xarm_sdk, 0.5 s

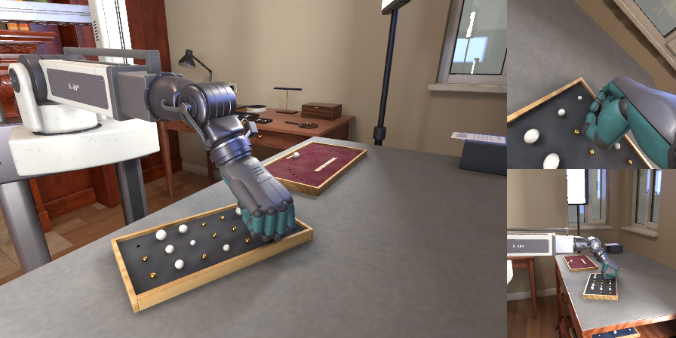R 661 204 9, -6 -1 -100, 96 27 -6, 0, tips 18 37 104, 20 54 103, 7 36 86, -8 31 78, -18 32 70. Camera 998 -50 282, -77 53 -34, 57 82 -2
arm.set_servo_cartesian([661.1, 204.3, 9.1, -176.8, -0.3, 105.8])
arm.set_gripper_position(0)
arm.move_thumb(17.6, 37.2, 103.8)
arm.move_index(19.7, 53.8, 102.8)
arm.move_middle(6.6, 36.4, 86.2)
arm.move_ring(-8.4, 31.1, 77.7)
arm.move_little(-17.8, 32.4, 69.7)

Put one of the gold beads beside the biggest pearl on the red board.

arm.set_servo_cartesian([661.1, 204.2, 17.4, -176.8, -0.3, 105.8])
arm.move_thumb(17.6, 38.8, 102.4)
arm.move_index(20.0, 51.0, 101.3)
arm.move_middle(6.7, 33.5, 78.3)
arm.move_ring(-8.3, 29.4, 71.0)
arm.move_little(-16.5, 31.0, 64.2)
